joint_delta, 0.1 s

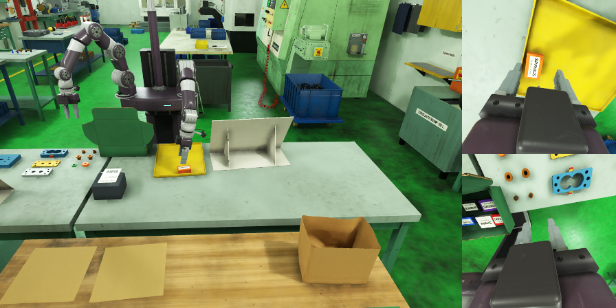R joints 43 9 22 109 4 37 -45, 325 -418 1061, 6 0 -100, 0 -100 0, 36. L joints 4 58 10 64 16 49 -95, 585 180 936, 2 -21 -98, -98 -18 2, 68. Torso joints 775. Base. Camera 1906 307 1695, -87 8 -49, 8 100 2

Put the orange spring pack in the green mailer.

R501500500500500500499500 L508542479447492526504500 B500500500
